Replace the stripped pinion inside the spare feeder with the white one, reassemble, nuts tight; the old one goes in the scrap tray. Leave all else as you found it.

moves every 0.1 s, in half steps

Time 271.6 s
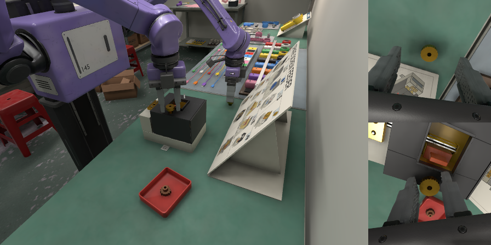C537 R486577374500600500598500521033e416483350 L543602432500600500527500596076e495501484

R500498500500340500500
R500500500500340500500e504556428
R500500498500340500500
R500500498500340498500e504560438
R500500500500340500500
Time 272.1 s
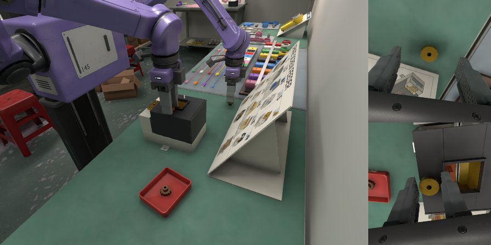C537 R486577374500600500524500597033e417494336 L543602432500600500527500596076e495501484

R500500500500340500500e507562452
R500500500500338500500
R500500500500338500500e507562460
R500500500500340500500
R500500500500340500500e507560470
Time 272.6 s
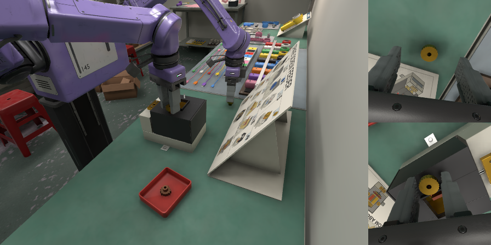C537 R486577374500600500431500572033e418506328 L543602432500600500527500596076e495501484

R500500500500340500500
R500500500500340500500e505558476
R500500500500340500500
R500500500500338500500e507556482
R500500498500338500500
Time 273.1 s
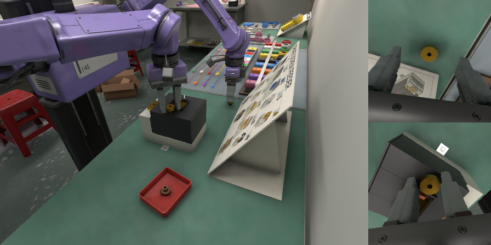C537 R486577374500600500409500459033e420517323 L543602432500600500527500596076e495501484

R500500500500338500500e506556486
R500500500500340500500
R500500500500340500500e508558492
R500500500500340500500
R500502500500340500500
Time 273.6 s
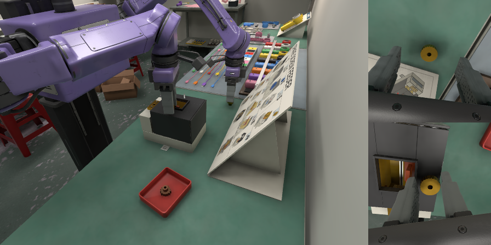C537 R486577374500600500497500400033e421528321 L543602432500600500527500596076e495501484

R500500500500338500500e504556496
R500500500500338500500
R500500500500338500500e510560502
R500500500500348500500
R500500500500390500500
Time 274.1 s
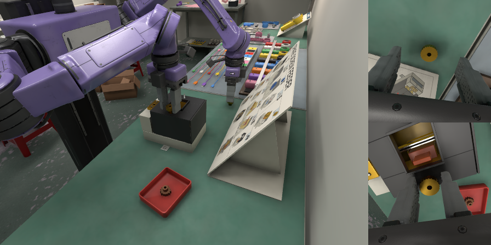C537 R486577374500600500583500444033e423538322 L543602432500600500527500596076e495501484

R500500500500438500500
hold
hold
hold
hold
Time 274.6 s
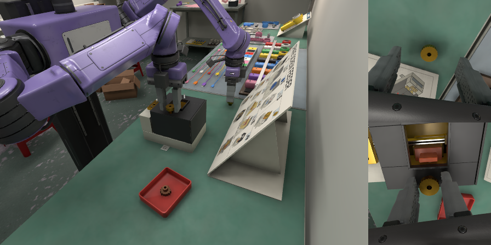C537 R487577374500600500595500468033e423541322 L543602432500600500527500596076e495501484

R500500500500500500467
hold
R500500500
hold
R500500500500526500500
R500500500500574500500e496480496
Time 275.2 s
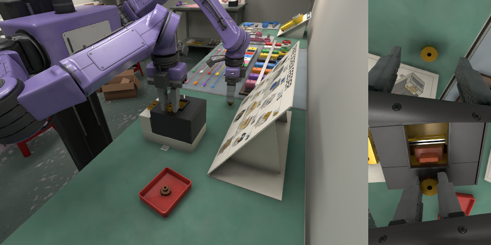C537 R486577374500600500594500466024e423541322 L543602432500600500527500596076e495501484

R500500500500620500500
R500500500500646500500
R500500500500656500500e490448496
R500500500500660500500
R500500500500662500500e494452502
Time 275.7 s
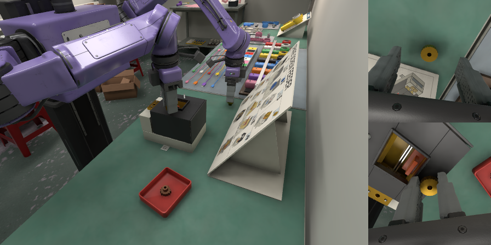C537 R487577374500600500529500404024e422531321 L543602432501600500527500596076e495501484

R498500500500662500500
R498500500500662500500
R498500502500660500500e492446508
R500500502500660500500
R500500502500660500500e494450512
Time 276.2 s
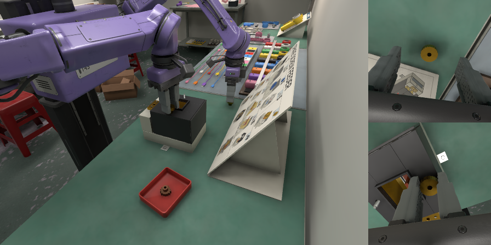C537 R486577374500600500426500433024e420521322 L543602432500600500527500596076e495501483

R500500502500662500500
R500500502500662500500e492448516
R500500502500662500500
R500500502500660500500e493448522
R500500502500660500500
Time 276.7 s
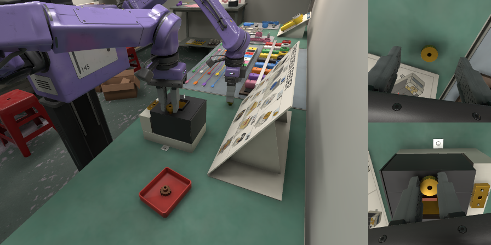C537 R486577374500600500404500527024e419510326 L543602432501600500527500596076e495501484

R500500502500660500500e495446528
R502500502500662500500
R502500502500662500500e495444536
R502500502500662500500
R502500502500662500500e493444546
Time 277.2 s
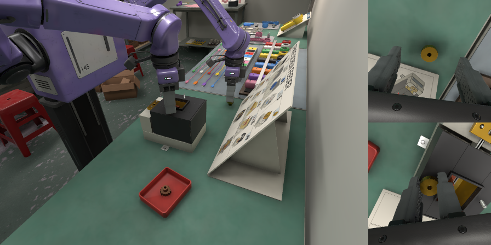C537 R486577374500600500493500600024e417498332 L543602432501600500527500596076e495501483

R502500502500660500500
R502500502500660500500e496446556
R502500500500660500500
R502500500500662500500e498448568
R502500500500662500500
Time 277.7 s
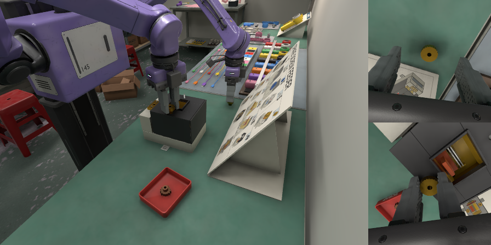C537 R486577374500600501587500550024e416487344 L543602432501600500527500596076e495501484

R502500500498662500500e498454580
R502500500498660500500
R500500500498660502500e500464586
R500500500498634500500
R500500500500588500500
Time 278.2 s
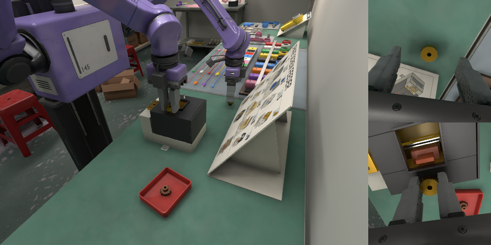C537 R486577374500600500589500454024e416479360 L543602432500600500527500596076e495501484

hold
hold
hold
hold
R500500500500450500510
